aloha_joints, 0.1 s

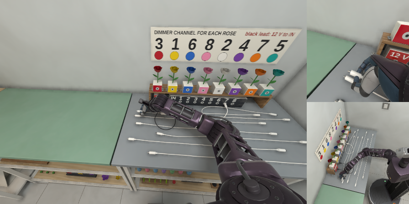R joints 42 43 -48 97 41 -58 80, 580 -147 30, 13 55 -82, 91 -40 -12, 2, tips 15 28 90, 15 48 92, 5 37 53, -8 35 48, -18 35 43. Torso joints 636. Base. Camera 127 -35 542, 67 -29 -68, -39 -92 0
[0.735, 0.757, -0.838, 1.695, 0.711, -1.013, 1.391, 0.03, 0.015, 0.028, 0.090, 0.015, 0.048, 0.092, 0.005, 0.037, 0.053, -0.008, 0.035, 0.048, -0.018, 0.035, 0.043, 0.636, 0.000, 0.000, 0.000]

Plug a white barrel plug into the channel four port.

[0.707, 0.850, -0.798, 1.868, 0.911, -1.119, 1.419, 0.00, 0.017, 0.037, 0.086, 0.017, 0.039, 0.087, 0.005, 0.037, 0.053, -0.009, 0.035, 0.047, -0.018, 0.035, 0.042, 0.636, 0.000, 0.000, 0.000]
